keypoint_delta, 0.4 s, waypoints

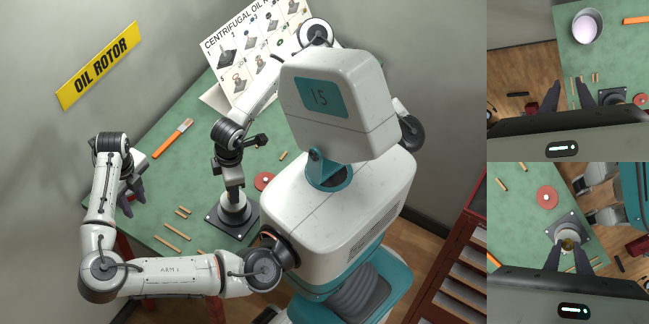R -78 1312 805, 0 100 0, 22 0 -97, 29. L -325 1271 749, 0 100 0, 56 0 83, 39. Base. Camera 2276, -3 82 57, 100 4 0

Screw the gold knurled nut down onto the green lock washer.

R500500500520500471484500528 L500500500 B500500500
